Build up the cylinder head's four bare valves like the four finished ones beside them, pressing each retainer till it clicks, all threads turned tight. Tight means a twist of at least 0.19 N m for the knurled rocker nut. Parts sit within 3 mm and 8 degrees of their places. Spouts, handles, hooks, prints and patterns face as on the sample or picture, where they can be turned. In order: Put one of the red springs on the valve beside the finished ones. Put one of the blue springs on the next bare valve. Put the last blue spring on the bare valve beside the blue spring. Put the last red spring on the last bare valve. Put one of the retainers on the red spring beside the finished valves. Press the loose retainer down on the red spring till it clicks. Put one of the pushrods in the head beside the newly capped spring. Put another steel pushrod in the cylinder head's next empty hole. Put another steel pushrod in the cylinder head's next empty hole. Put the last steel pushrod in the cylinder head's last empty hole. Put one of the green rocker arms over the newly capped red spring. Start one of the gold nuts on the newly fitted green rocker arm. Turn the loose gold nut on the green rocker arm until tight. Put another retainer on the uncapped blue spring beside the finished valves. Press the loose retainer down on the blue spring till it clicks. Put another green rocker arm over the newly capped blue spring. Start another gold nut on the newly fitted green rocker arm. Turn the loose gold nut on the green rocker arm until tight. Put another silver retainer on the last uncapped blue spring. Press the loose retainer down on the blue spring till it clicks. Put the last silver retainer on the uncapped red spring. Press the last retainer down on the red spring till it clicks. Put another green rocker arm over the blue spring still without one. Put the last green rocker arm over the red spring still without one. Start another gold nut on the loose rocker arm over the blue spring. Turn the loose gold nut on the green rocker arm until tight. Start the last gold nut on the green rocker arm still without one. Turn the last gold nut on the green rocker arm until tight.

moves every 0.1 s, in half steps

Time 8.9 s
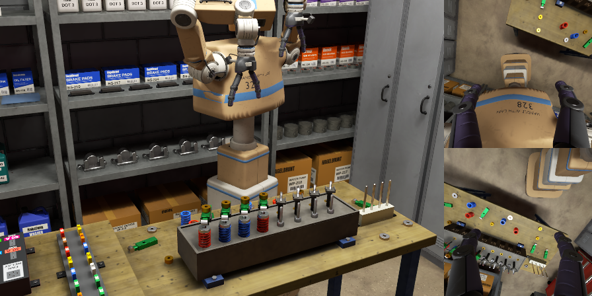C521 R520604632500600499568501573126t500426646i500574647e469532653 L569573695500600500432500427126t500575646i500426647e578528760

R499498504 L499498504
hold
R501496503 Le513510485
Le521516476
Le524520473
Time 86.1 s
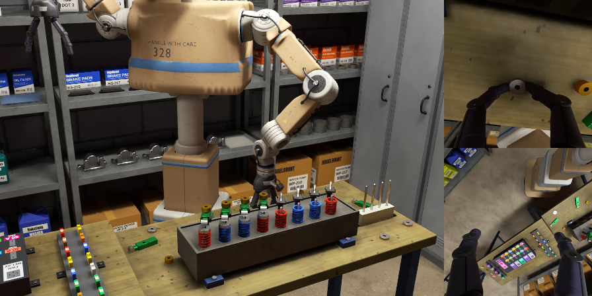C521 R366558606499600500597501476126t500426646i500574647e361485663 L537695596500600500420500440026t500521646i500478647e577584590

Lt500496498i500508497
Lt500492497i500514495
L501496503t500490496i500516494
L501484503i500515495
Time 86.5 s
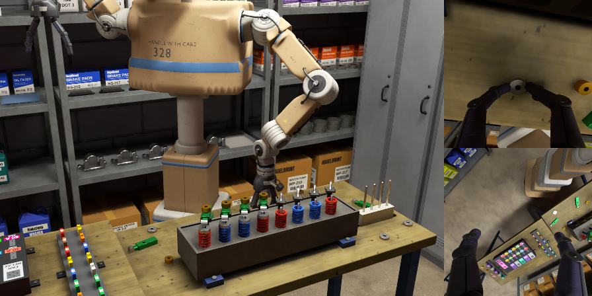C521 R366558606499600500597501476126t500426646i500574647e361485663 L537695596500600500420500440024t500520646i500480646e577584590

L502470501t500489496
L500464500
L499468502
L501480503
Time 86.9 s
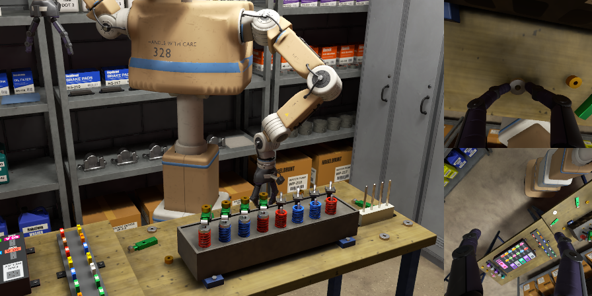C521 R366558606499600500597501476126t500426646i500574647e361485663 L537688596500600499420499440024t500520645i500480646e579580590

hold
hold
hold
L501474496
L503448485
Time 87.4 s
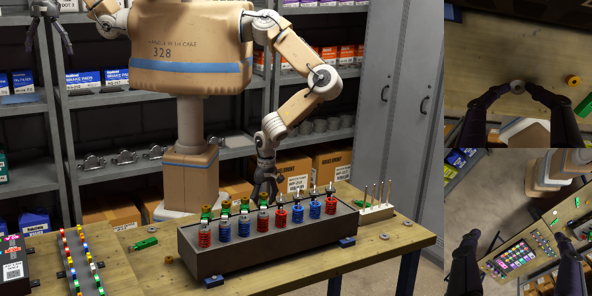C521 R366558606499600500597501476126t500426646i500574647e361485663 L537686595500600500420500440024t500520645i500480646e580579590

L505428465
L506420446
L506416431
L508420428501500498500
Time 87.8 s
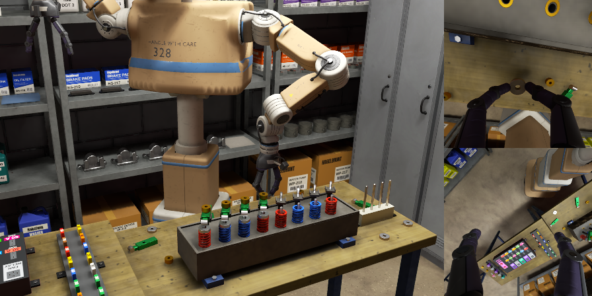C521 R366558606499600500597501476126t500426646i500574647e361485663 L538670584499600499420499440024t500520645i500480646e584569587

L511424425
L510428422
L510430415
L509434414
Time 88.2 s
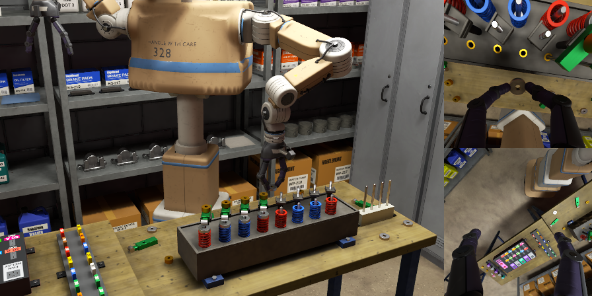C521 R366558606499600500597501476126t500426646i500574647e361485663 L541655567500600500420500440024t500520645i500480646e584559584

L509440409e476460471
L511450410e470466470
L510466419e466482472
L508482428
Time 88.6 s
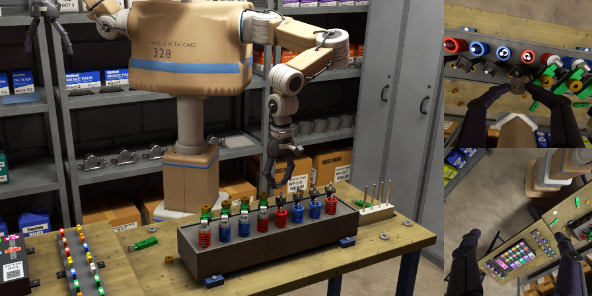C521 R366558606499600500597501476126t500426646i500574647e361485663 L543645548500600500420500440024t500520645i500480646e580552579

L506508441
L506530456
L504542473
L502540489
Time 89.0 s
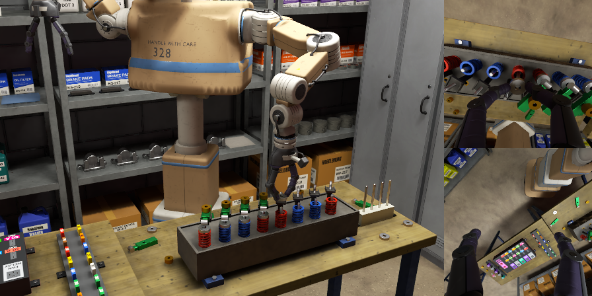C521 R366558606499600500597501476126t500426646i500574647e361485663 L544650537500600501420500440024t500520645i500480646e573555575

L500524500
L501506503
L501498503
hold
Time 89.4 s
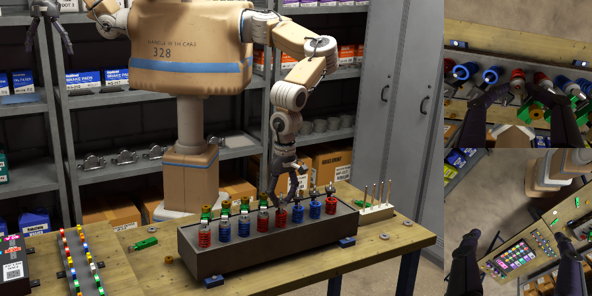C521 R366558606499600500597501476126t500426646i500574647e361485663 L544654537500600500420500440024t500520645i500480646e572557575

hold
L498500503
L498506503
L501512503
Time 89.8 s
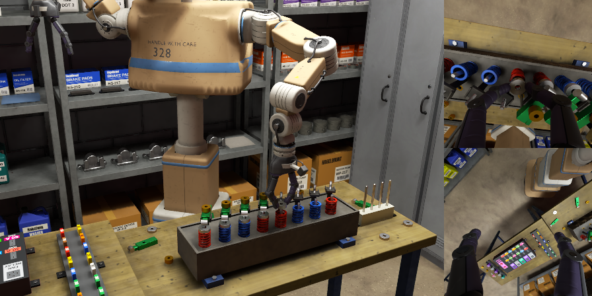C521 R366558606499600500597501476126t500426646i500574647e361485663 L544655537500600500420500440024t500520645i500480646e572557575

L501516503
L501516503
L501512503
L501506503
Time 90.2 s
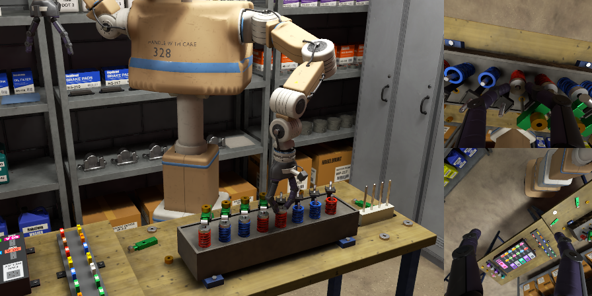C521 R366558606499600500597501476126t500426646i500574647e361485663 L544658537500600500420500440024t500520645i500479646e570559574

hold
hold
Lt500492498i500511497
Lt500497499i500504499
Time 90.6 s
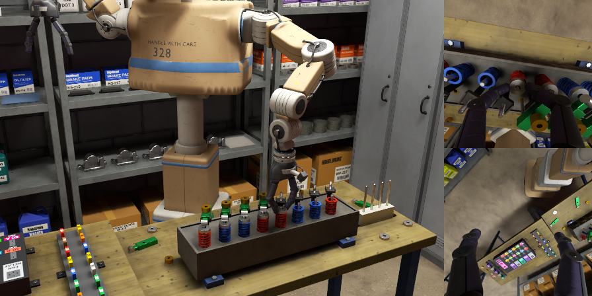C521 R366558606499600500597501476126t500426646i500574647e361485663 L544659537500600500420500440024t500520646i500479646e570560574

L499500502t500501500i500499500
Lt500503500i500497500
Lt500504500i500497500
hold
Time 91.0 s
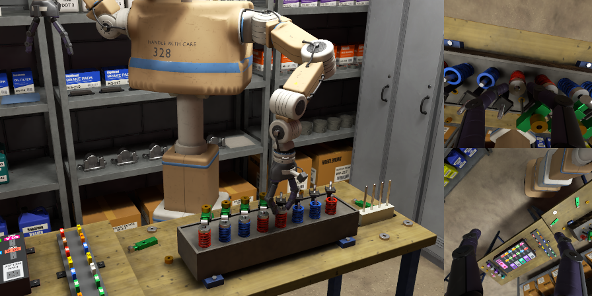C521 R366558606499600500597501476126t500426646i500574647e361485663 L544659537500600500420500440031t500524646i500476646e570560574

Lt500503500
L499496504i500499500
Lt500502500
L501496503i500499500
hold
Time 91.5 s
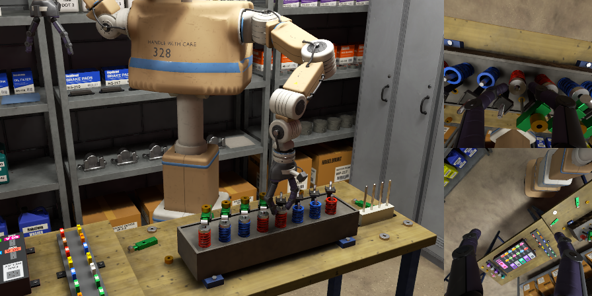C521 R366558606499600500597501476126t500426646i500574647e361485663 L544659537500600500420500440035t500526646i500474646e570560574

L501492503
L501488503
L501482503
L501480503
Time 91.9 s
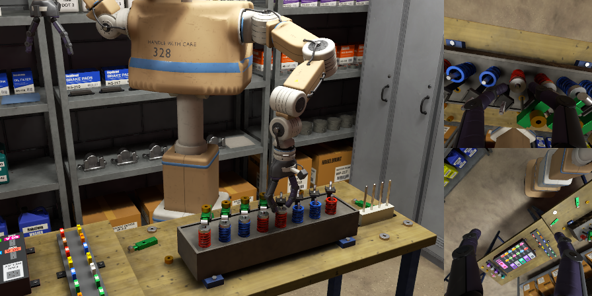C521 R366558606499600500597501476126t500426646i500574647e361485663 L544657537500600500420500440036t500527646i500474646e571559575

L501484503
hold
hold
hold
Lt500489500i500511500
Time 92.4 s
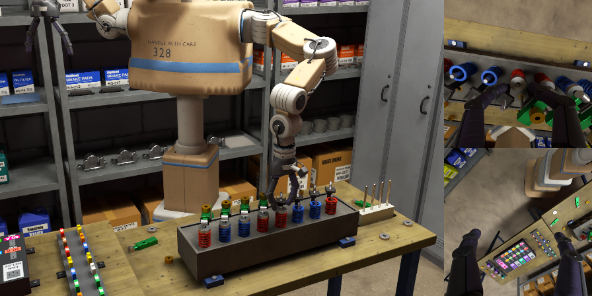C521 R366558606499600500597501476126t500426646i500574647e361485663 L544656537500600500420500440035t500526646i500474646e571558575

hold
Lt500490500i500511500
Lt500498499i500505498
Lt500498500i500503500
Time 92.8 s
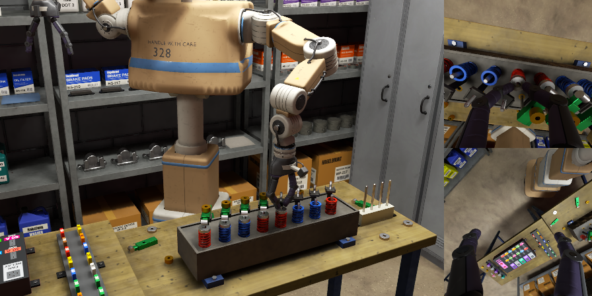C521 R366558606499600500597501476126t500426646i500574647e361485663 L544656537500600500420500440013t500515645i500486645e571558575

Lt500497499i500504499
Lt500493498i500509497
Lt500499500i500501500
L499500504t500497499i500505498
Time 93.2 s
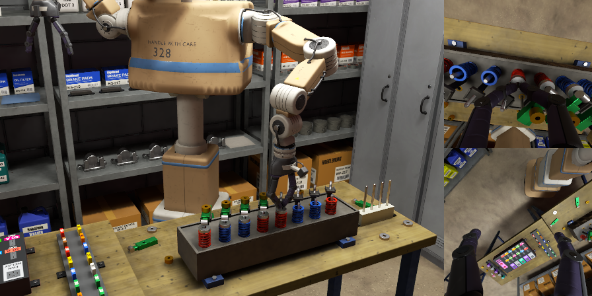C521 R366558606499600500597501476126t500426646i500574647e361485663 L544656537500600500420500440004t500511644i500491645e571558575

L499506504t500503502i500495503
L501512503i500496502
L499514502
L501518503t500503502i500496502
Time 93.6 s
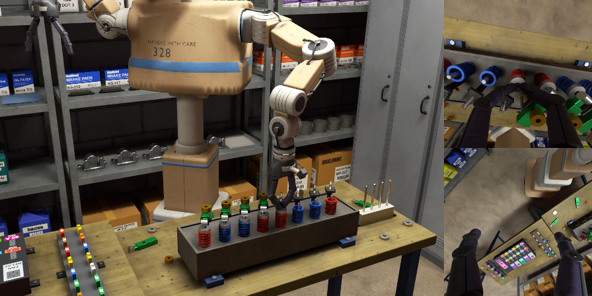C521 R365558607499600500597501476126t500426646i500574647e361484663 L544657537500600499420500440005t500510645i500489645e571559575

L501522503t500504502i500496502
L502522504t500505502i500496502
L502522504t500507503i500496503
Lt500505502i500496502
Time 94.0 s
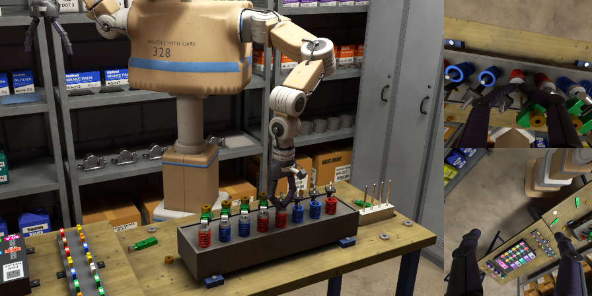C521 R365559607500600500597500476126t500426646i500574647e361485662 L544657537500600499420500440005t500510644i500488644e570559574

Lt500499501i500503500
Lt500499500i500504499
L504512505t500500501i500504500
L504496505t500504501i500501501
L512480508t500507502i500497502
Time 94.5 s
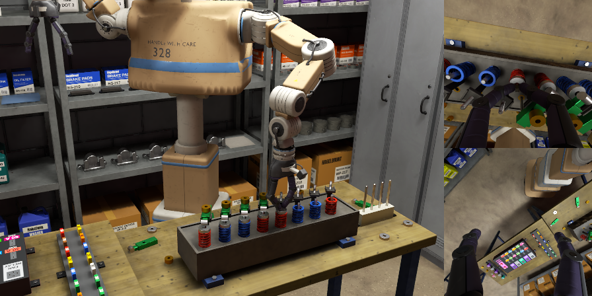C521 R365559606499600500597501476126t500426646i500574647e361485662 L544657537500600500420500440006t500511644i500488645e571559574

L523464516500498500500t500508502i500495502
L543456532500492500500
L566458548500488500500
L583464555500486500500
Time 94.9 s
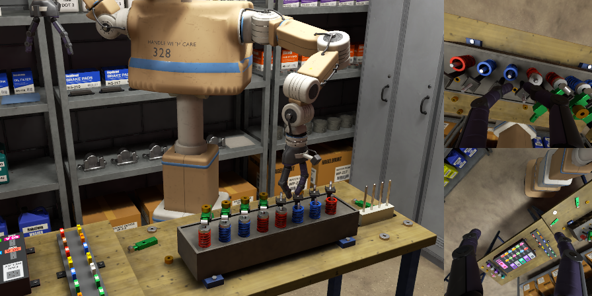C521 R366558606499600500597501476126t500426646i500574647e361485663 L555649544500600499424500435017t500517646i500484646e582554581

L588472556502486501500
L591478558502486501500
L591482558501486498500
L590486560501486498500
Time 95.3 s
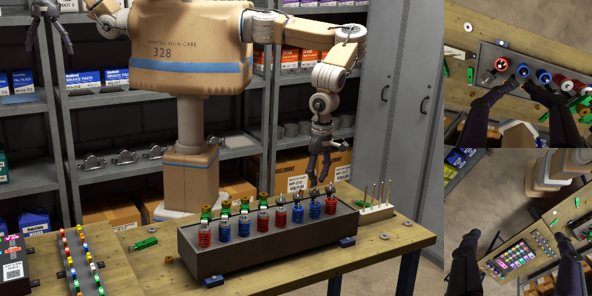C521 R366558606499600500597501476126t500426646i500574647e361485663 L575645556500600500431500427017t500517646i500484646e597550595

L588490559502486501500
L592494561502484501500
L592496561501484498500
L590500560500486500500
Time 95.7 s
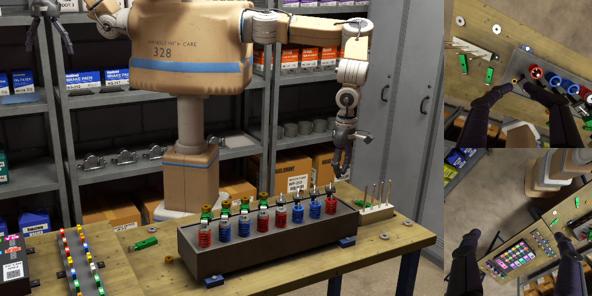C521 R366558606499600500597501476126t500426646i500574647e361485663 L594644568500600500440500420017t500517646i500484646e606548611

L588506559500486500500
L585512553499486497500
L572516547499488497500
L561522542500490500500
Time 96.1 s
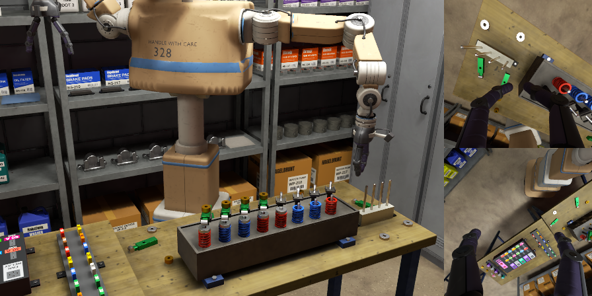C521 R366558606499600500597501476126t500426646i500574647e361485663 L612648579500600501448501415017t500517646i500484646e609546622

L549530534500492500500
L538534526498494499500
L523536516498496499500
L510528510
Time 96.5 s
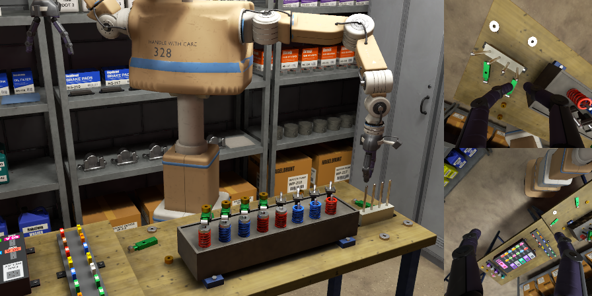C521 R366558606499600500597501476126t500426646i500574647e361485663 L619656583500600500451500413017t500517646i500484646e609546622

hold
hold
L498496503
hold
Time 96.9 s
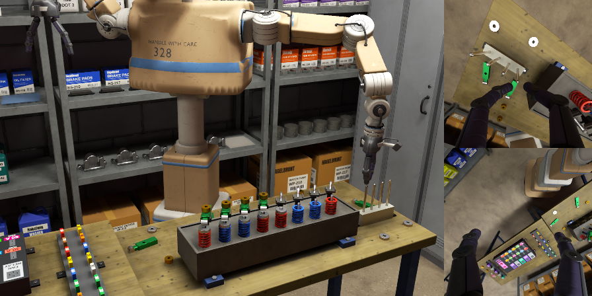C521 R366558606499600500597501476126t500426646i500574647e361485663 L619657584500600500451500413017t500517646i500484646e609547621

L499506504
L499520502
L499526502
L499526502
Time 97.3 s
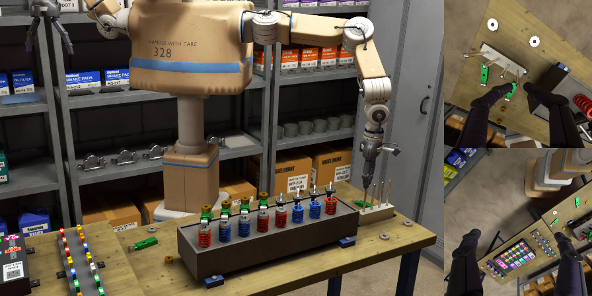C521 R366558606499600500597501476126t500426646i500574647e361485663 L619661583500600500451500413017t500517646i500484646e608548618

L499518504
hold
hold
hold
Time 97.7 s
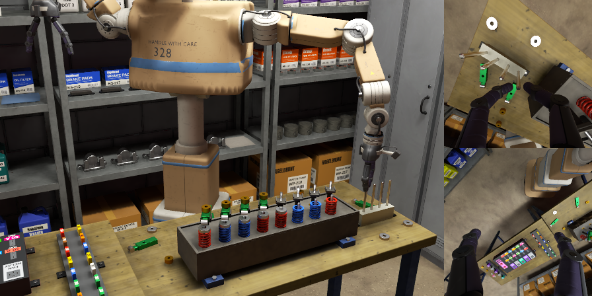C521 R366558606499600500597501476126t500426646i500574647e361485663 L619663584500600500451500413017t500517646i500484646e608549617

L499498502
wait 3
L498496503
hold
L496496502
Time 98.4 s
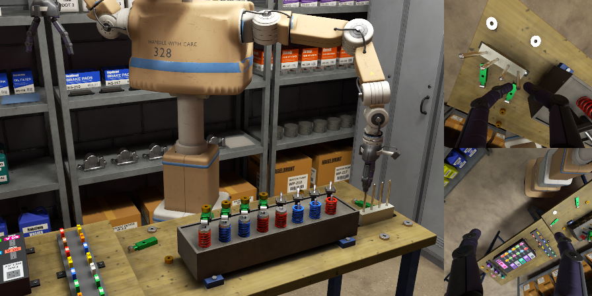C521 R366558606499600500597501476126t500426646i500574647e361485663 L619663584500600500451500413017t500517646i500484646e607550617

hold
hold
hold
Lt500495500i500505500
hold
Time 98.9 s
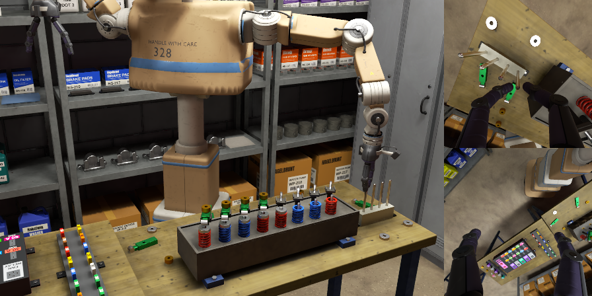C521 R366558606499600500597501476126t500426646i500574647e361485663 L619663584500600500451500413013t500515646i500485647e608550617

Lt500495500i500505500
Lt500495500i500505500
Lt500495500i500505500
Lt500499500i500501500
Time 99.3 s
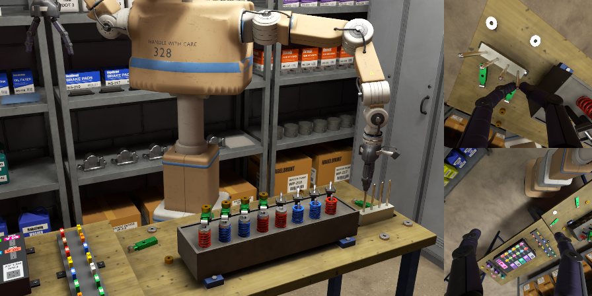C521 R366558606499600500597501476126t500426646i500574647e361485663 L619663584500600500451500413005t500510647i500489647e608550617

Lt500495497i500510495
L499496502t500489494i500519490
Lt500484492i500523487
hold
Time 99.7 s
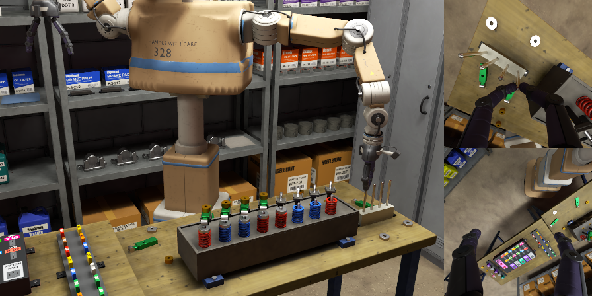C521 R366558606499600500597501476126t500426646i500574647e361485663 L619663584500600500451500413002t500510645i500491646e608550617

L498484503i500522489
L498462503
L498434503
L495414504e511484547
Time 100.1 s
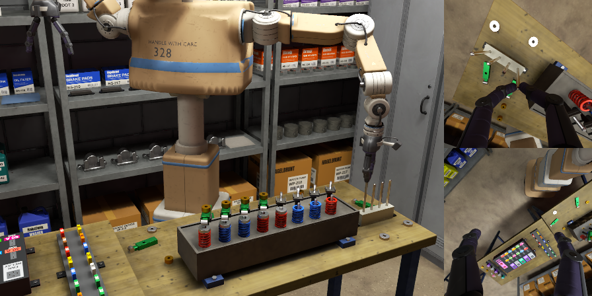C521 R366558606499600500597501476126t500426646i500574647e361485663 L619654584500600500451500413002t500509645i500491646e609546622

L482408502500504500500
L460414502502510501500
L437428500502516501500
L413446496502522501500
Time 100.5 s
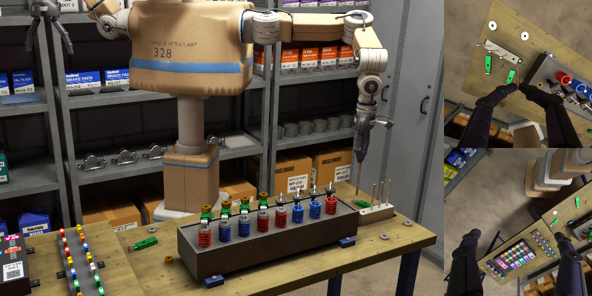C521 R366558606499600500597501476126t500426646i500574647e361485663 L609637583500600500444500417002t500509645i500491646e610543631

L399460491502526501500
L394470488502528501500
L396480482500528500500
L395488476500528500500
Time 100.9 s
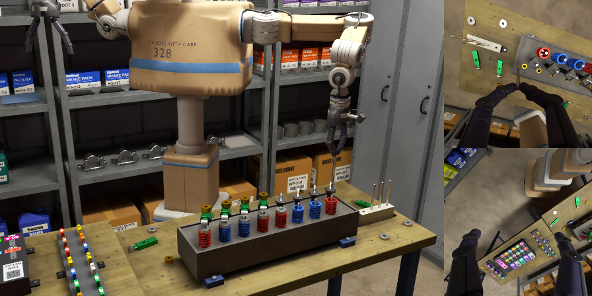C521 R366558606499600500597501476126t500426646i500574647e361485663 L587632580501600499428500430002t500509645i500491646e610544625

L395494469502528501500
L398498464502528501500
L402502459501528503500e465512406
L405504454501528503500e454508408
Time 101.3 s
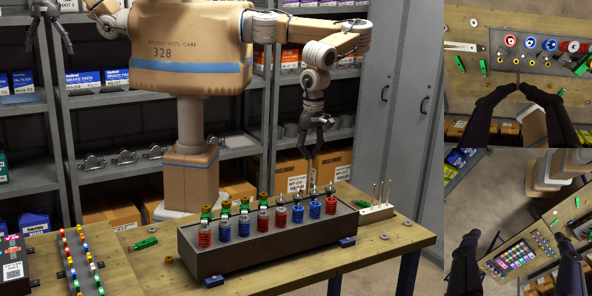C521 R366558606499600500597501476126t500426646i500574647e361485663 L566633571500600500415500447002t500509645i500491646e604547607

L414504453499526502500e448504410
L420508454500524500500e441496413
L436508459500520500500e446492431
L448508462499518502500e452488443
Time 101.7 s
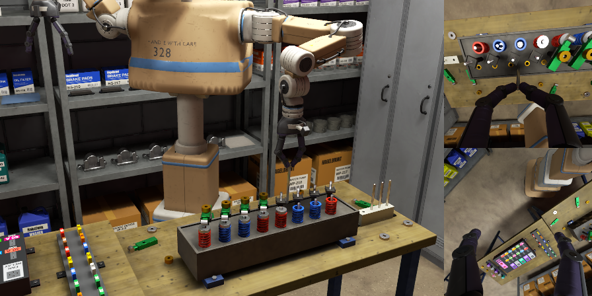C521 R366558606499600500597501476126t500426646i500574647e361484663 L550635561500600501408501462002t500509645i500491646e592547589

L460510470499514502500e461494461
L473510479497510501500e470500470
L484506489
L492500497500502500500
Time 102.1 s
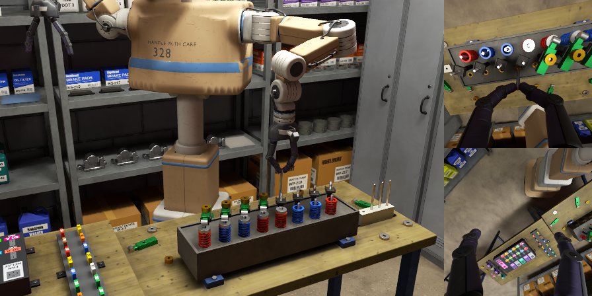C521 R366558606499600500597501476126t500426646i500574647e361485663 L545637557500600500405500467002t500509645i500491646e586546583

hold
hold
hold
hold
hold
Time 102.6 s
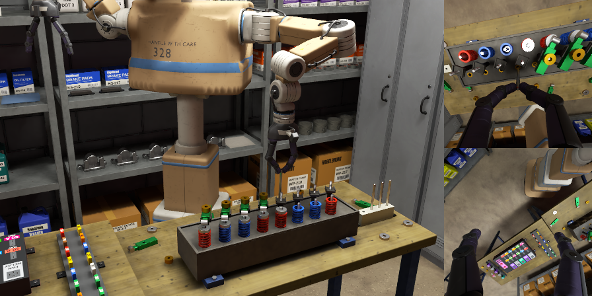C521 R366558606499600500597501476126t500426646i500574647e361485663 L545637557500600500405500468002t500509645i500491646e585546583

L503498502
hold
hold
hold
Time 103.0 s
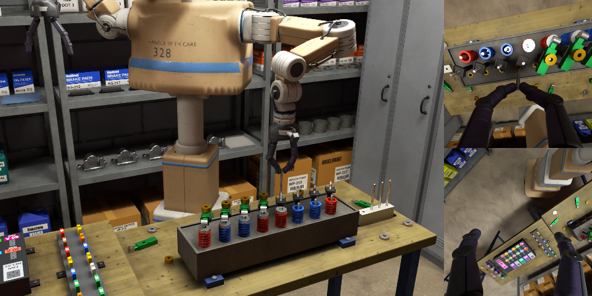C521 R366558606499600500597501476126t500426646i500574647e361485663 L546637556500600500405500468002t500509645i500491646e586546583

L498514503
L499532502
L501548503
L499556502
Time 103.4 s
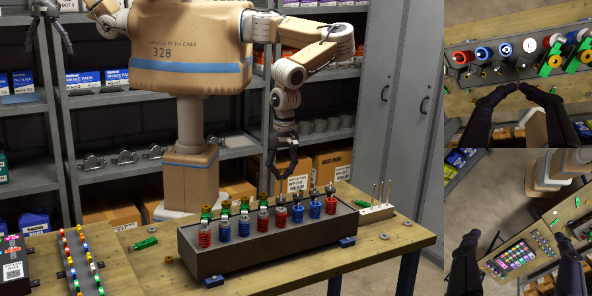C521 R366558606499600500597501476126t500426646i500574647e361485663 L546644556500600501405501468002t500509645i500491646e584549582

L499560502497500501500
L499558502
L501546503
L501530503
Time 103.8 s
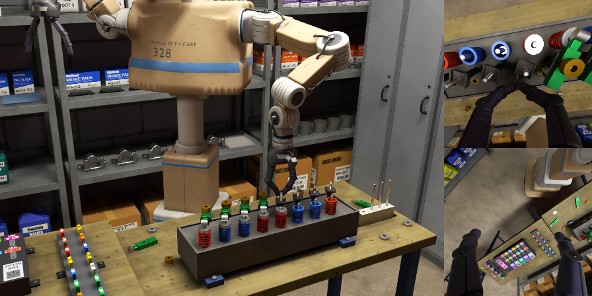C521 R366558606499600500597501476126t500426646i500574647e361485663 L545657556500600500405500468002t500509645i500491646e582556581

L501514503
hold
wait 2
L499498502t500492496i500511495
Lt500499500i500501500
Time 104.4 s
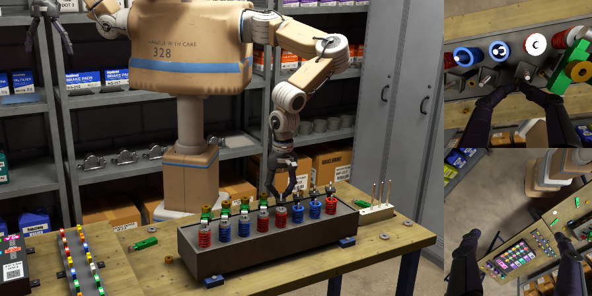C521 R366558606499600500597501476126t500426646i500574647e361485663 L545659556500600500405500468003t500510645i500490646e582557581

Lt500502500i500498500
Lt500504500i500496500
L501498503t500506500i500495500
Lt500506500i500495500
